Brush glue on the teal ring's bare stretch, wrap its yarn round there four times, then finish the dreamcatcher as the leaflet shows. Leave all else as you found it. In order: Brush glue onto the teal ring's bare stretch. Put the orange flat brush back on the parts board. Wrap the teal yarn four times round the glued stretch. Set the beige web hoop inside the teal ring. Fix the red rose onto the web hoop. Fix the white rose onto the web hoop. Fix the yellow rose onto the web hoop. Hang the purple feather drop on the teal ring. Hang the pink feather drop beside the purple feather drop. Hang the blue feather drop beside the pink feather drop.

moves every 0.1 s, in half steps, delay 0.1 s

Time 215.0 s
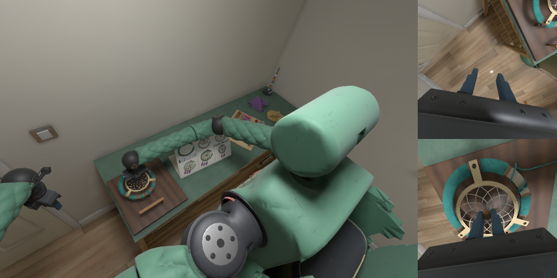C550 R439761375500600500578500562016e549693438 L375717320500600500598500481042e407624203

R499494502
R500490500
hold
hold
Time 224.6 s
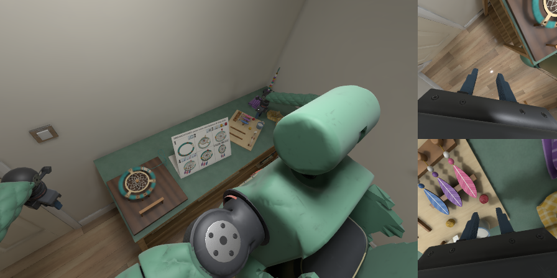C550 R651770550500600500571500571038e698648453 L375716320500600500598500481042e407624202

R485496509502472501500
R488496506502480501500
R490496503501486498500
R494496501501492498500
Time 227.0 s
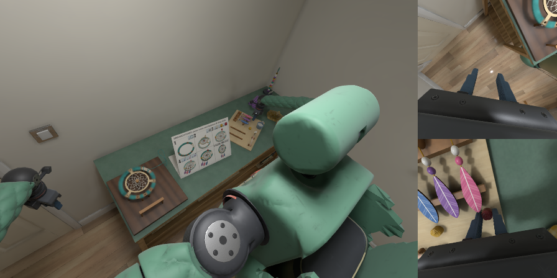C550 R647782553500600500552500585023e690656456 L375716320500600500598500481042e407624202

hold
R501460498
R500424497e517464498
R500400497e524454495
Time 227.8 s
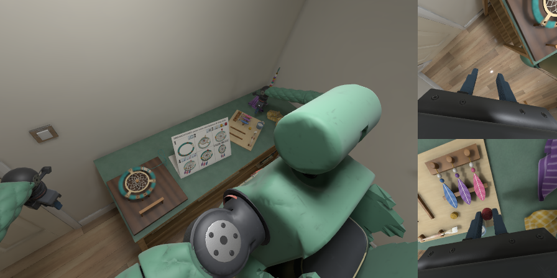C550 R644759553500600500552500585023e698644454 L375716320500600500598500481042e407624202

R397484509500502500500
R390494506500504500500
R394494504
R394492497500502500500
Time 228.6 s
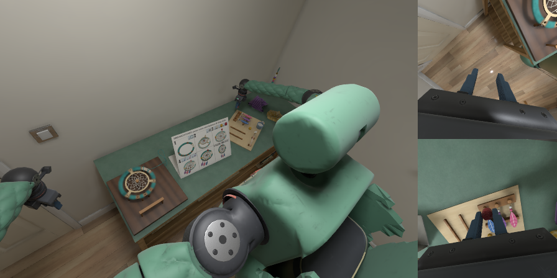C550 R598753554500600500556500583023e676650465 L375716320500600500598500481042e407624202

R401492462500504500500e440516522
R404494454500504500500e441516520
R405492450500504500500e444514517
R407494444e445516516
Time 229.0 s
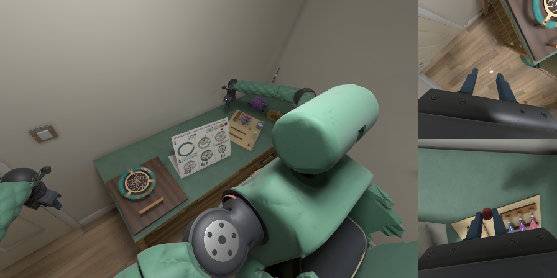C550 R575753546500600500559500581023e667652469 L375717320500600500598500481042e407624202

R410494440499504502500e446516514
R412494437499504502500e446516514
R412492437500504500500e442516513
R413494436500504500500e439516514
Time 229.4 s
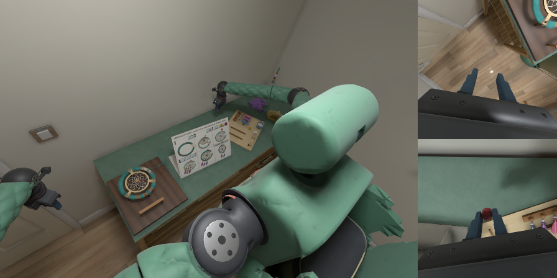C550 R555752533500600500561500579023e659654472 L375717320500600500598500481042e407624202

R415494437499504502500
R415494437499504502500
R412492434500504500500
R416492438500504500500e427514509
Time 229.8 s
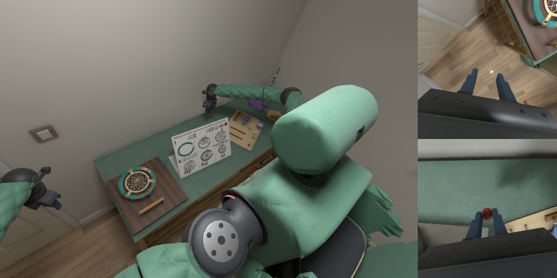C550 R535751519500600500563500577023e648657474 L375717320500600500598500481042e407624202

R413492436500504500500e423514509
R415492437500504500500e422516506
R416496438499504502500e419520503
R417494441e418516502
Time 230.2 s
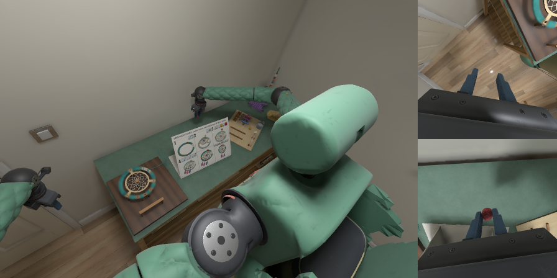C550 R516750505500600500566500575023e635659475 L375717320500600500598500481042e407624202

R415494437500504500500
R415494437
R413494436500504500500
R416494438502504501500e409516490
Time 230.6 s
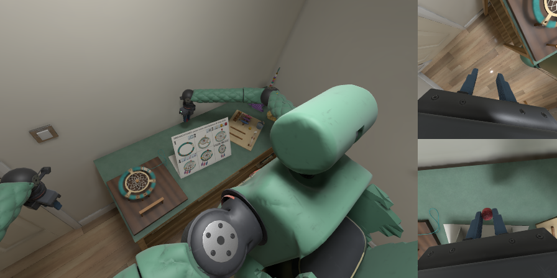C550 R496749492500600500568500574023e619662475 L375717320500600500598500481042e407624202

R416492438500504503500e407512489
R415492437499504502500e404516484
R414492434500504500500e399516480
R416492435502504501500e401514477
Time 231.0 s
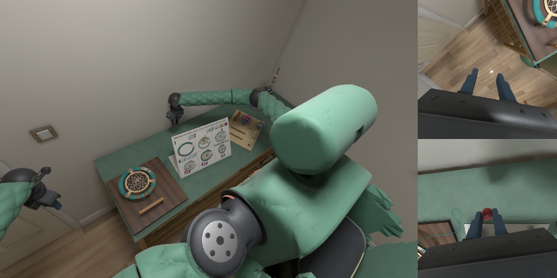C550 R477748478500600500570500571023e602665473 L375717320500600500598500481042e407624202

R414492434502504501500e398514472
R419492435500504500500e400512469
R421492432499504502500e404512467
R424492429e407512464
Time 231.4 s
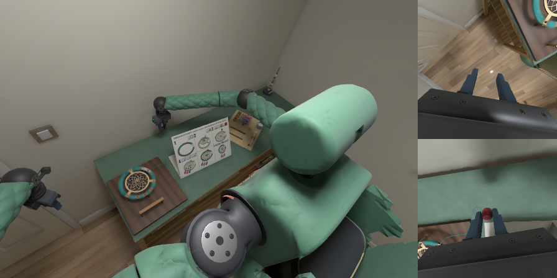C550 R458747464500600500572500569023e583667469 L375717320500600500598500481042e407624202

R426492423502504501500e408512459
R434492419e412512457
R440492414500504500500e417512457
R447492409499504502500e420512456
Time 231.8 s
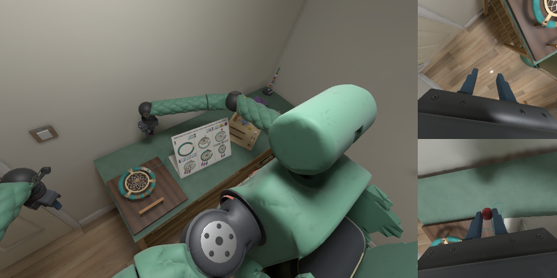C550 R441746447500600501574500567023e566668462 L375717320500600500598500481042e407624202

R452492405499504502500
R463492404
R472492395500502500500
R479494396500504500500e443514456
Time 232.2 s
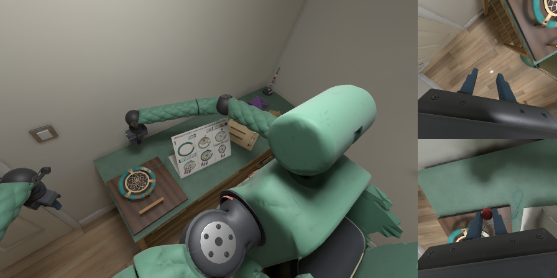C550 R430745426500600500576500565023e554671454 L375717320500600500598500481042e407624202

R482494395e445510457
R486496401500502500500e447512457
R489502416500502500500e455516457
R492508438e464516462
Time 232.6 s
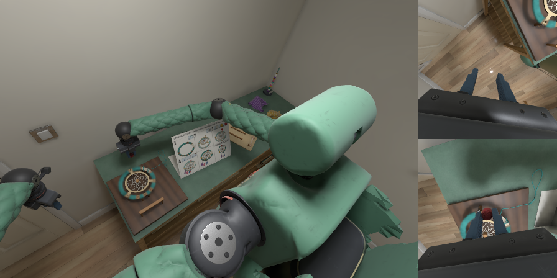C550 R425745404500600500577500563023e544673447 L375717320500600500598500481042e407624202

R496514459499502502500
R499524482
R502530494
R503524500500500500500
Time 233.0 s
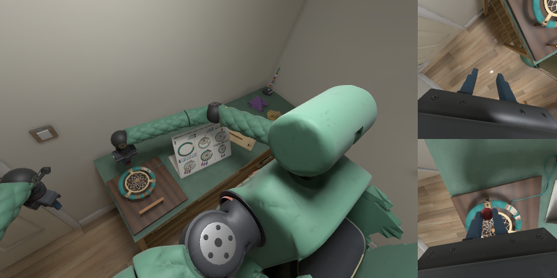C550 R424749394500600500578500562023e541676442 L375717320500600500598500481042e407624202

R503512500
R503502500
hold
hold
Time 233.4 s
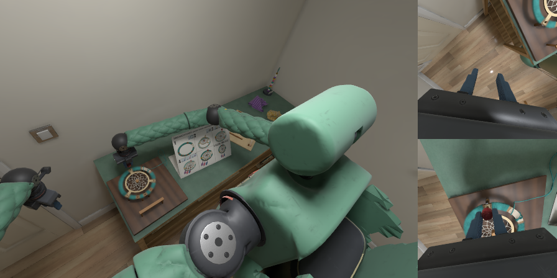C550 R424753394500600500578500562023e541678441 L375717320500600500598500481042e407624202

hold
hold
R504498501
R505498504
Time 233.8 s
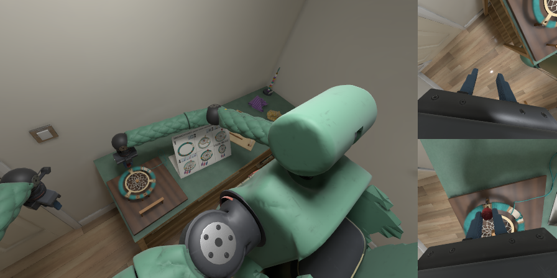C550 R424753394500600500578500562023e541678441 L375717320500600500598500481042e407624202

hold
R504496501
hold
hold
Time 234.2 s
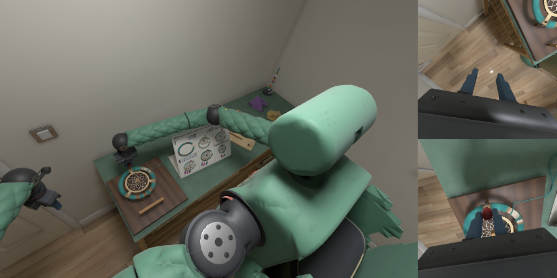C550 R424753395500600500578500562023e541678441 L375717320500600500598500481042e407624202

hold
hold
hold
hold
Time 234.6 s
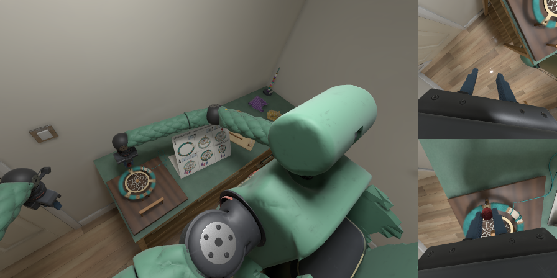C550 R424753395500600500578500562023e541678441 L375717320500600500598500481042e407624202

hold
R504512495
R505526491
R506532489
